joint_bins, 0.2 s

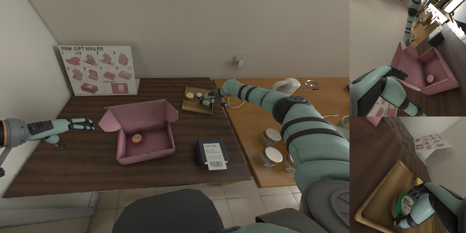R joints 70 55 -81 51 141 -43 -58, 643 -334 22, 12 -8 -99, 60 80 0, 47, tips 13 8 105, 18 68 105, 3 67 105. L joints 7 85 8 135 111 -59 -1, 389 248 231, 20 -8 -98, -48 86 -17, 81, tips 13 10 103, 17 -87 105, 3 -90 105. Torso joints 215. Base. Head -11 43. Camera 156 -15 579, 59 -14 -79, -19 -98 3

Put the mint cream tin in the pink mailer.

131 133 126 135 125 129 134 103 128 128 128 128 128 128 128 128 128 128 128 128 128 128 128 128 254 128 128 128 128 128 128 128 128 128 128 128 128 128 128 128
